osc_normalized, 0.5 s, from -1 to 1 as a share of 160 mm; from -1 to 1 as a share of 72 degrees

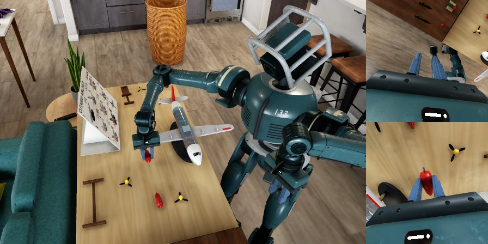R 423 -346 113, 0 0 -100, 86 -52 0, 26. L 404 230 377, 1 0 -100, -26 -96 0, 29. Base. Camera 964 413 1069, -54 -55 -64, -71 70 1

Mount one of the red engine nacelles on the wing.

[-0.501, -0.294, 0.155, 0.005, 0.001, 0.015, 0.72, 0.000, 0.000, 0.000, 0.000, 0.000, 0.000, 0.48, 0.000, 0.000, 0.000]
